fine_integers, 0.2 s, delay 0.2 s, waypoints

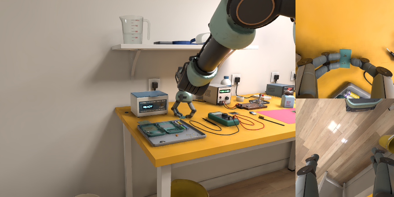R 544 -237 -6, 0 0 -100, 0 100 0, 126, tips 0 -75 146, 12 74 147, -12 74 147. L 572 499 -1, 0 0 -100, -16 -99 0, 21, tips 0 20 129, 12 -18 130, -12 -18 130. Camera -398 257 327, 89 41 -22, 42 -91 -1
54442,-23678,-619,9,-31396,32,12610,0,-7488,14559,1152,7362,14675,-1152,7362,14675,57234,49888,-101,-31283,2589,27,2064,0,2014,12897,1151,-1761,13006,-1152,-1759,13030

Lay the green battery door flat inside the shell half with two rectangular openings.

54431,-23667,-522,9,-31407,21,12610,0,-7487,14560,1151,7360,14675,-1151,7360,14675,57139,49911,674,-31246,2785,-23,564,0,1804,12812,1151,-1510,12921,-1152,-1504,12947
